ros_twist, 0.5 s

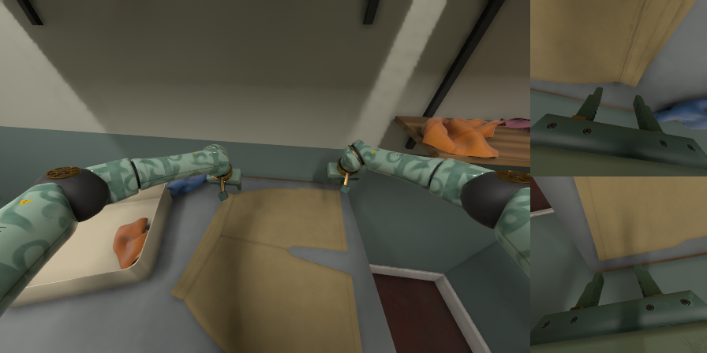R 692 -282 72, 43 -3 -90, 7 100 0, 55. L 665 134 71, 42 -5 -91, 10 99 -1, 55. Base. Head 0 40. Camera 156 0 553, 77 0 -64, 0 -100 0

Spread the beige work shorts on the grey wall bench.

right_twist: {linear: {x: 0.007, y: 0.005, z: -0.031}, angular: {x: -0.01, y: 0.00, z: 0.00}}
right_gripper: {position: 0.055}
left_twist: {linear: {x: 0.008, y: -0.004, z: -0.031}, angular: {x: 0.01, y: 0.00, z: 0.01}}
left_gripper: {position: 0.055}
cmd_vel: {linear: {x: 0.000, y: 0.000}, angular: {z: 0.000}}
head: {pan: 0.00, tilt: 0.00}
